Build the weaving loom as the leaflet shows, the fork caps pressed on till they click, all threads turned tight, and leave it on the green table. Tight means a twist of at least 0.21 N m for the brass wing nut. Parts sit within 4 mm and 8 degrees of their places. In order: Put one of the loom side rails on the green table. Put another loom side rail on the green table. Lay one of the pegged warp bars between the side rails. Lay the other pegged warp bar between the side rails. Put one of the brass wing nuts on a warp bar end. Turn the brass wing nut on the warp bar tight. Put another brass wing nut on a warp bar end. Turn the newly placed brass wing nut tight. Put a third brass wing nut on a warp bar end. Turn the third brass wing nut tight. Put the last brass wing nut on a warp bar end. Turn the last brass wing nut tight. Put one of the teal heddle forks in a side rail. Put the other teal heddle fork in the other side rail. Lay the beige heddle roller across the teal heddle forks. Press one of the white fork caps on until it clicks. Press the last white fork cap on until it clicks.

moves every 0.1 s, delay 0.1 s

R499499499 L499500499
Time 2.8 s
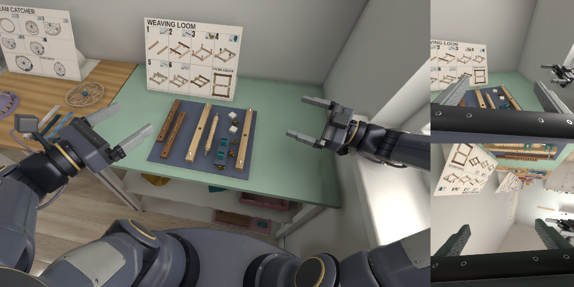C555 R555603349414507550452523415110e596543266 L455580327564507577577489437110e467533240 E509555

R499497499 L499497499e500497500
R500490499e500490500 L499490499e500490500
R500481499e500482500 L500481499e500483500
R499476499e499478499 L500476499e501479499
R499475499e499477499 L499475499e502479499
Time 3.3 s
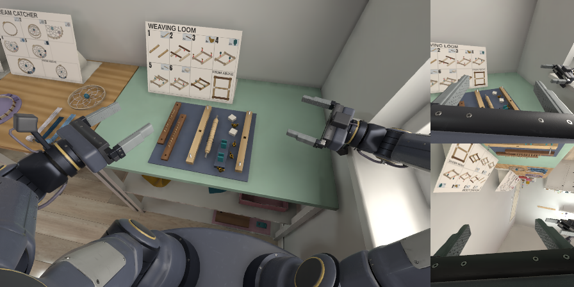C555 R555602349414507550452523415110e596542265 L455580327564507577577489437110e468533239 E509555

R499477500e500479499 L499478499e500479500
R500482500e502481502 L499483500e497478502
R500492499e502489503 L500492500e497486502
hold
L499500499
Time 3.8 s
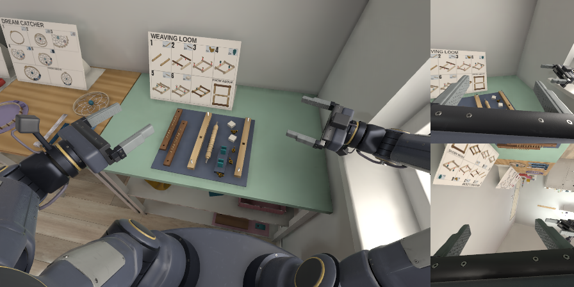C554 R555603349414507550452523415110e596543266 L456581327564507577577489437110e467533240 E509555

hold
hold
hold
B500504501
B501511503
B503520505
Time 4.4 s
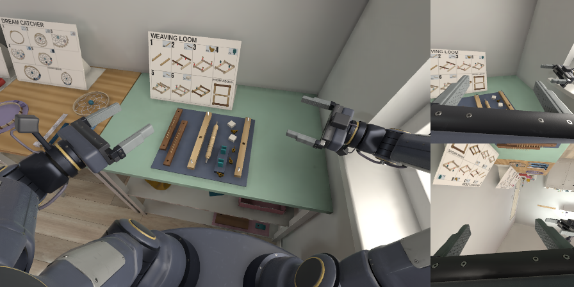C554 R555603349414507550452523415110e595543266 L455580327564507577577489437110e466533240 E509555

L497500500 B504528507
B505536508
B505543510
B506551512
B506556513
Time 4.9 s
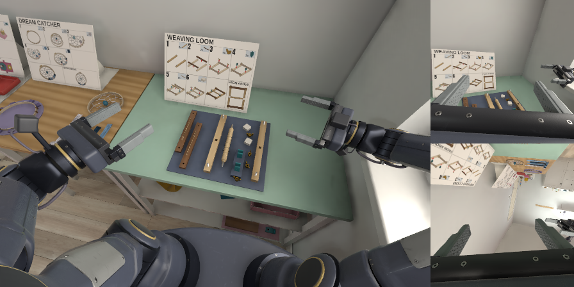C554 R554603349414507550452523415110e595543266 L455580327563507577577490437110e466533240 E509555

B507560514
B507564516
B508568517
B508570517
B508570516
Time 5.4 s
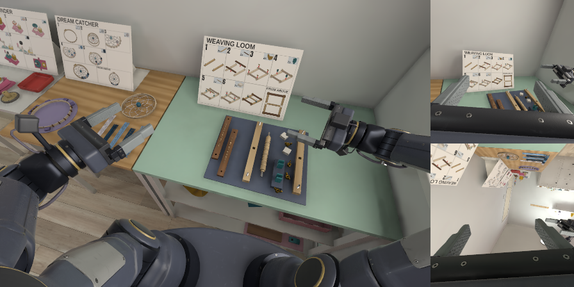C555 R555603349414507550452523415110e593543268 L455580327564507577577489437110e464533241 E509555

R500499499 B508571517
B508568516
B508568516
B507564515
B507559514
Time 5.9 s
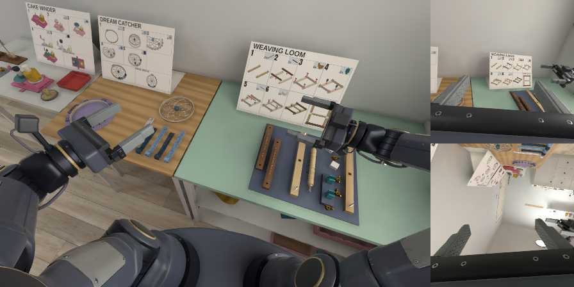C555 R555603349414507550452523415110e596543266 L455580327564507577577489437110e467533240 E509555

B506552513
B506546512
B505539509
B504533507
B503524506
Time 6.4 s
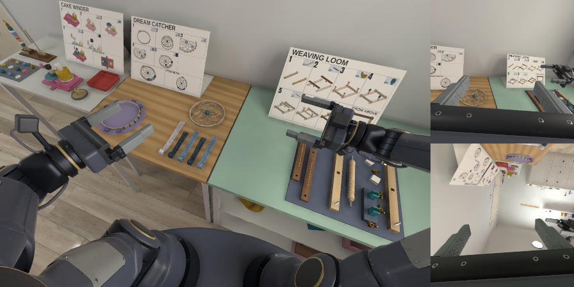C555 R555603349414507550452523415110e596543266 L455580327564507577577489437110e467533240 E509555

B502515504
hold
hold
hold
hold
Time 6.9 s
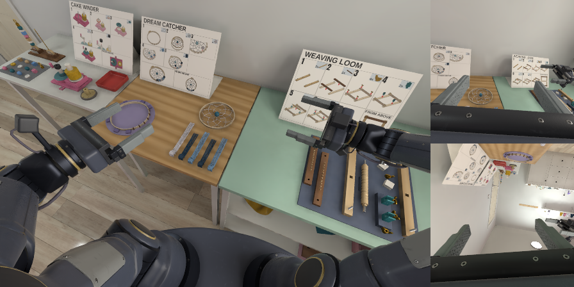C555 R555603349414507550452523415110e596543266 L455580327564507577577489437110e467533240 E509555

hold
E499500
E484501
E456501
E422502
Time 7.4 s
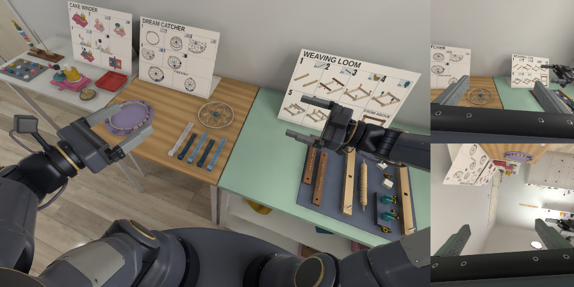C555 R553603350413507549453523414110e596543267 L454580327563507578578489438110e467533239 E509555

E394503
E379504
E380504
E399504
E433502
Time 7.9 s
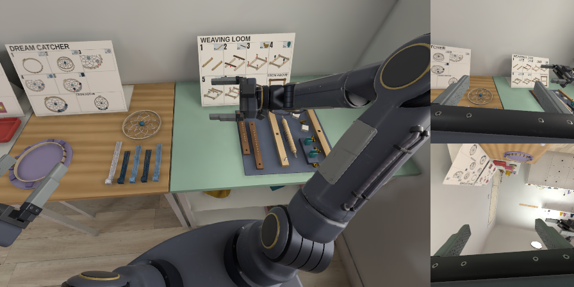C556 R479602361401507493509523403110e561542315 L410580286509507599599489492110e469532221 E475556

hold
hold
hold
hold
hold
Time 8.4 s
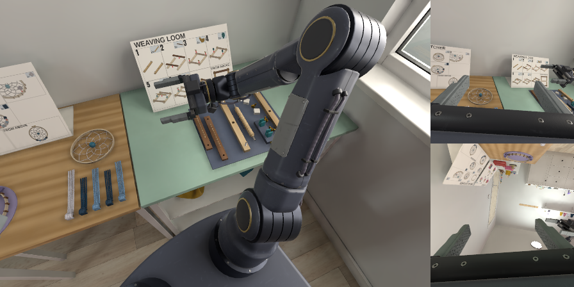C556 R458602355403507476525523406110e546542325 L402580270492507599599489509110e472532216 E465556

hold
R505504501504500498460 L500504504498502501500
R510509504510500495460 L500510511494504503500
R518517509518500491460 L499519520490509505500
R525524512525500487500 L499527528487513506500
R530529514529499484500 L499531533486515506500
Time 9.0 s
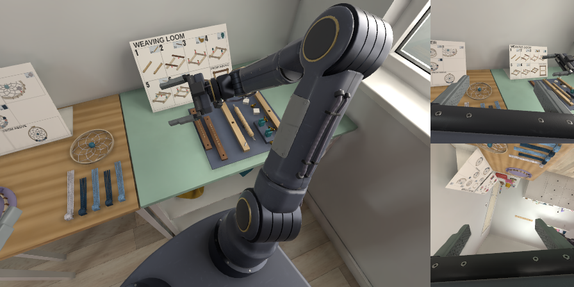C556 R463608358405520478528538412106e546541323 L402586277501518598600495500110e467531214 E465556

R533530516531497483460 L499533535486517507500
R534531517531495482460 L499533535488519506500
R534530516530493481470 L499532534490520505500
R534530516529492480500 L499531533491521504500
R534529517528491480500 L499531533493521504500
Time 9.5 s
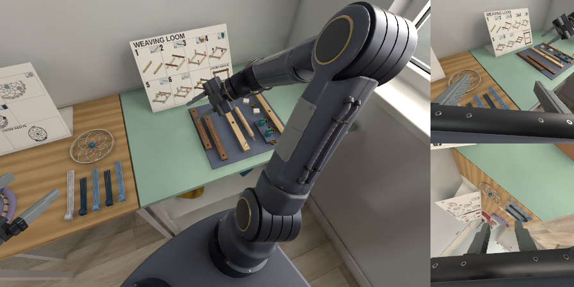C556 R481624367419558493552567446040e549539316 L402604296530540587594502467110e435530207 E465556

R536529517528489479500 L500531534495523503500
R535528517526488478500 L500529533496523501500
R537529517525487476500 L499529534498523500500
R537528517524486476500 L499529534500522499500
R537527517523486475500 L500528532501521497500
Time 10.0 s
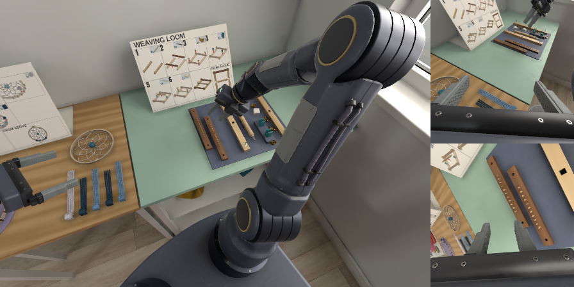C556 R503642378451585517586550499040e549538314 L401622316564546561568501427110e386553218 E465556

R537526517521486475500 L500525528502519496500
R536525516518486475500 L500519521502514497500
R533523515516487476500 L500512514502509498500
R524516510511490482500 L500504506501504499500
R515509506507494488500
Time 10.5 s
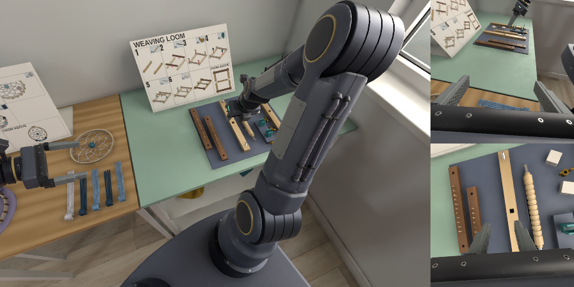C556 R519654386480591536595509530040e546539318 L401631326579541545550500413110e375568233 E465556

R508504502503497494500
hold
hold
hold
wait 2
L501499498
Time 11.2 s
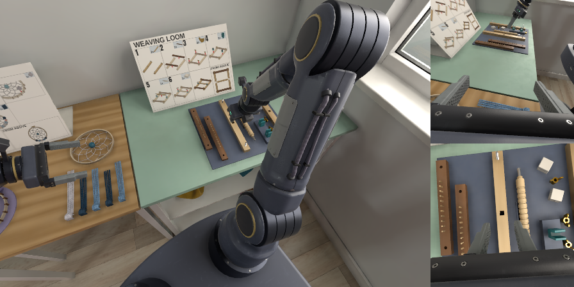C556 R522656387486591539594500534040e542539320 L401631327579541545550500413110e374568234 E465556

L501498498
hold
hold
hold
R500505501
R499511503500501499500
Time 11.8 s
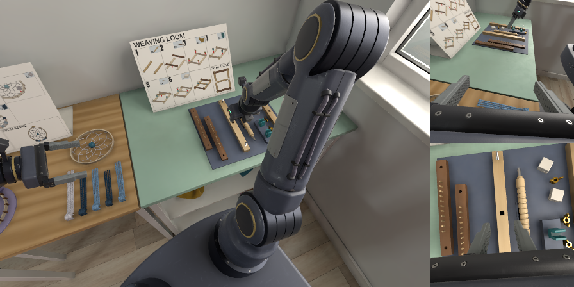C556 R521656387486591539594500534040e542539320 L401630326579541545550500413110e374568234 E465556

R498518507
R496524510
R497526511501500500500
R497523509
R498518507
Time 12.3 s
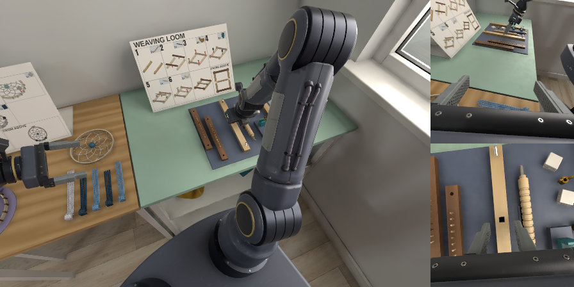C556 R520666391487591539594499533040e539545330 L401630326579541545550500413110e374568234 E465556

R499513505
R499507502
hold
hold
R501499500500500500460
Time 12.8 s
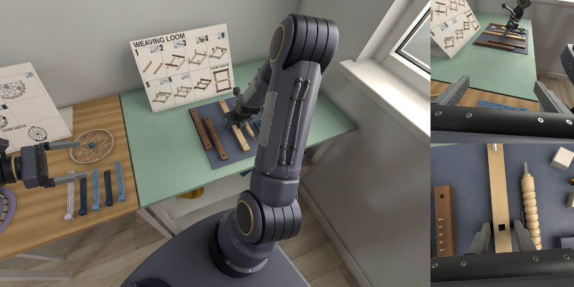C556 R519672394487591539594499533040e538549336 L401630326579541545550500413110e374568234 E465556

hold
hold
R500499499
hold
hold
hold
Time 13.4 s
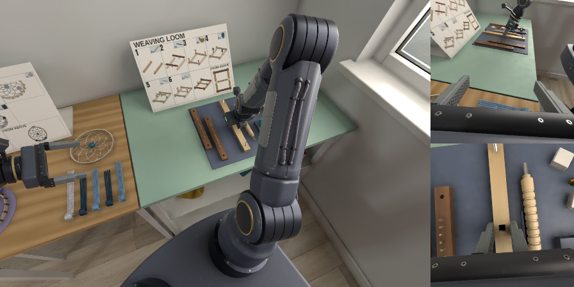C556 R519672394487591539594499533025e538549336 L401630326579541545550500413110e374568234 E465556

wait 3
R501498499
hold
hold
R500499500
hold
R500498499
R500492499
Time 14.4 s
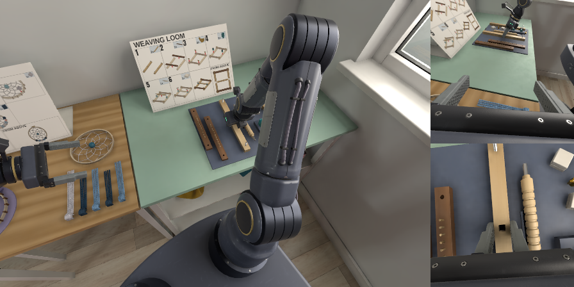C556 R519672394487591539594499533025e538549336 L401630326579541545550500413110e374568234 E465556

R500482499
R500468499
R497458497
R483461490
R468473483
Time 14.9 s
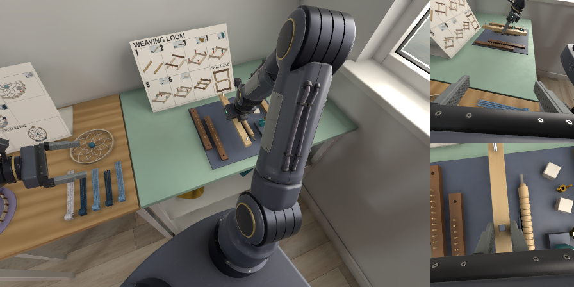C556 R518660394487591539594499533025e538542327 L401630326579541545550500413110e374568234 E465556

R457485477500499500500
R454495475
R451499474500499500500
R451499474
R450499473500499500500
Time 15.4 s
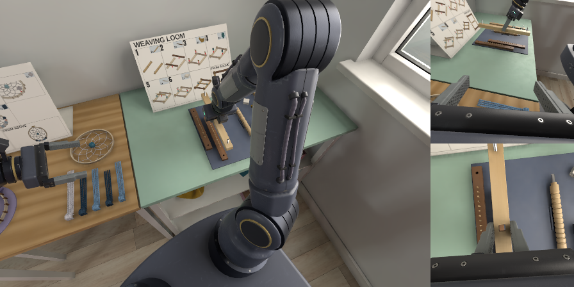C556 R497653382487591539594499534025e523536316 L401630326579541545550500413110e374568234 E465556

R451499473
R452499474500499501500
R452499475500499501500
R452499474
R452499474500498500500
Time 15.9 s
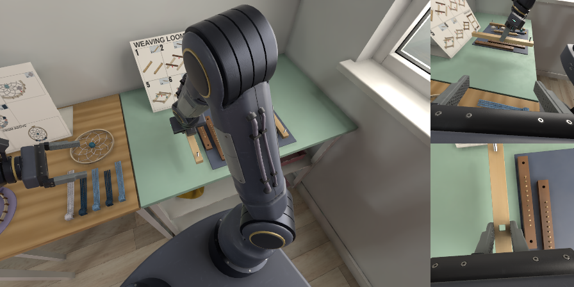C556 R470652369486591539594500535025e502536305 L401630326579541545550500413110e375568234 E465556

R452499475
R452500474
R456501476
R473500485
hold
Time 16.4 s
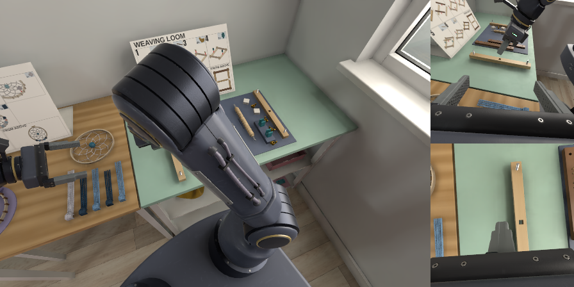C556 R443653354486591539593499537000e485541291 L401630326579541545550500413110e375568234 E465556

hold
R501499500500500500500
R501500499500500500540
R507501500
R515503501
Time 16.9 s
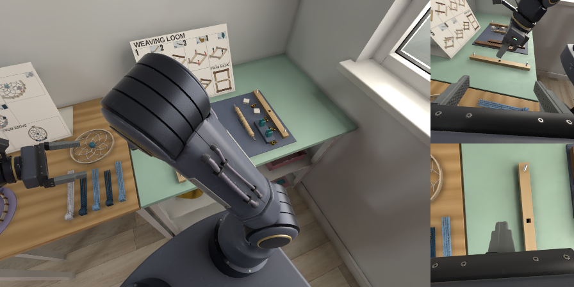C556 R442653354486591539593499536000e485541291 L401630326579541545550500413110e375568234 E465556

R527507502
R537511502499501500500
R535510502
R524507501499500501500
R514503500
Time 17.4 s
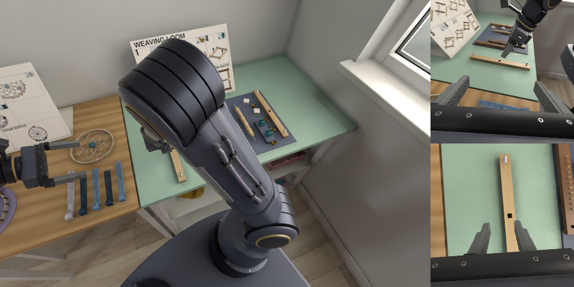C556 R455657355486591538593500536040e489539295 L401630326579541545550500413110e375568234 E465556

hold
hold
R500505502
R500512504500500499500
R498519507
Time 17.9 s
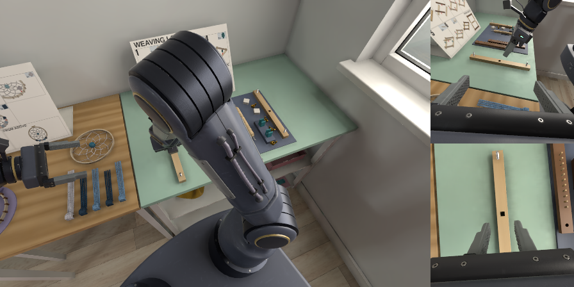C556 R458659355485592537593500536040e490539298 L401630326579541545550500413110e375568234 E465556

R497523510
R498524510
R498523509
R498518507
R499513505
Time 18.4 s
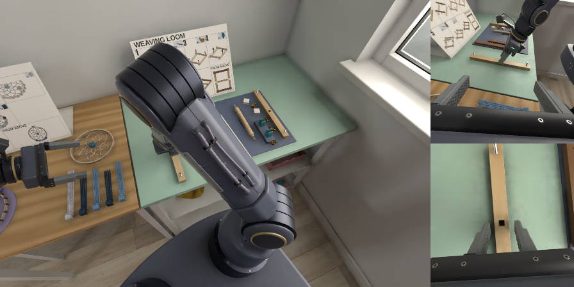C556 R457671360486592537593499536040e481547306 L401630326579541545550500413110e375568234 E465556

R500506502
R501502500
hold
R501499500500500500460
R501499500
hold
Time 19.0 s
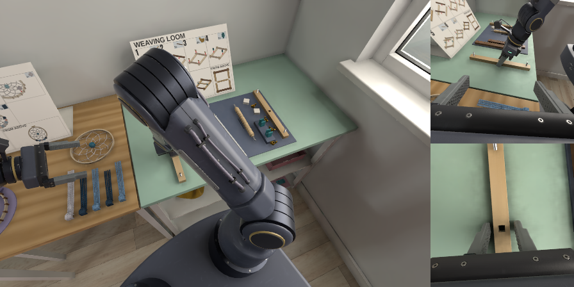C556 R456674361486592537593499536040e479550308 L401630326579541545550500413110e375568234 E465556

hold
hold
hold
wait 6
R501492500
R501482500
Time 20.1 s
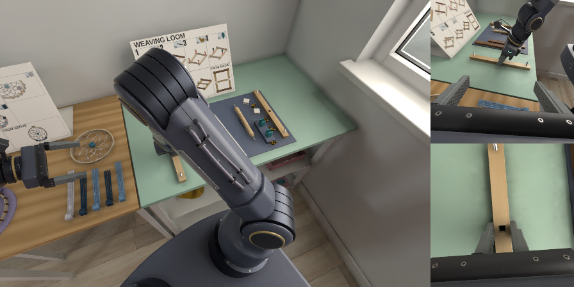C556 R456673362486592537593499536025e480549308 L401630326579541545550500413110e375568234 E465556

R501466500
R499456498
R485458491
R470469484
R458484479
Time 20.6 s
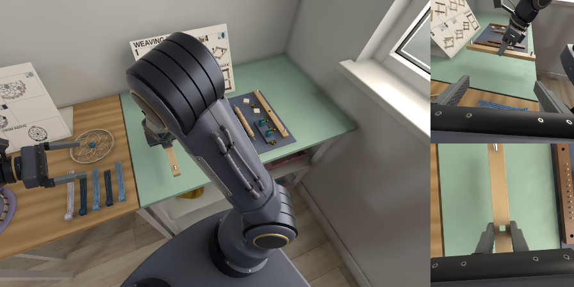C556 R452656359486592537593500536025e488540300 L401630326579541545550500413110e374568234 E465556

R453496476
R457510478500499500500
R466520482
R481529489
R491533495
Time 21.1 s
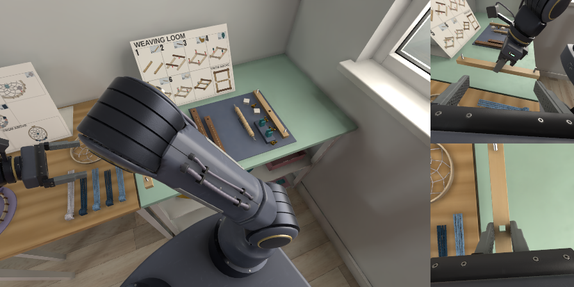C556 R430661348487592537593499536025e474548288 L401630326579541545550500413110e375568234 E465556

R498529499
R501520499
R502510499
hold
hold
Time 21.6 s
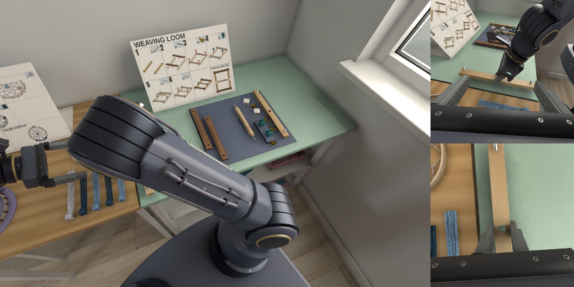C556 R429671348486592537593499537025e468554290 L401630326579541545550500413110e375568234 E465556

hold
R501502500
R501506501500499501500
R501508501
R502507500500500500514
R501504499
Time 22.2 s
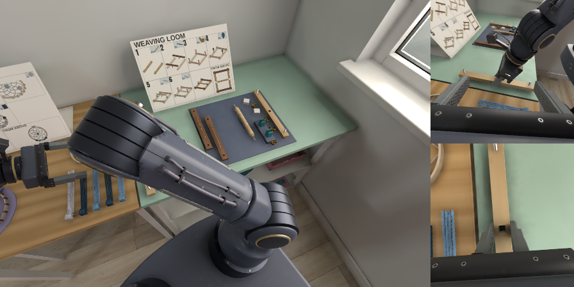C556 R429674348485592537593500537025e467555291 L401630326579541545550500413110e375568234 E465556

hold
hold
hold
hold
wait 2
R502492500
